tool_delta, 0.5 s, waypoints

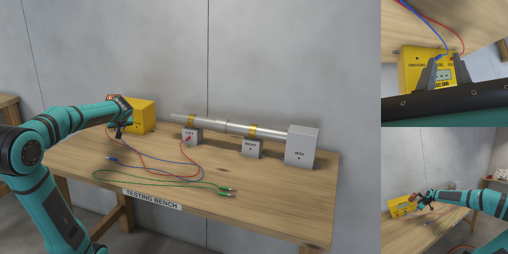R -345 655 1410, -23 69 68, -95 0 -32, 30. Camera 761, -1 42 91, 100 1 0

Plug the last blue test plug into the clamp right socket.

R591512434446500448500
